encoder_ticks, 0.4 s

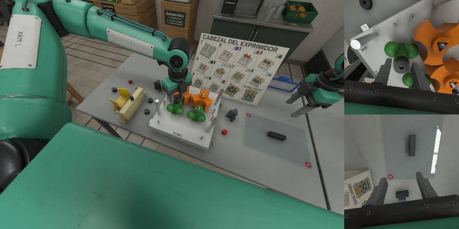R joints 112 62 -112 109 -81 85 -50, 541 -347 1000, -1 0 -100, -100 -9 1, 59. L joints 109 36 -109 122 99 -75 133, 463 115 971, 0 0 -100, 77 -63 0, 41. Torso joints 609. Base. Camera 121 21 1386, 51 17 -84, 32 -95 0
3326,2750,775,3290,1130,3014,1481,59,3289,2454,802,3434,3171,1191,3562,41,609,0,0,2048

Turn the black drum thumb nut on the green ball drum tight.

3326,2750,775,3290,1130,3014,1481,59,3278,2456,814,3433,3166,1181,3405,1,609,0,0,2048
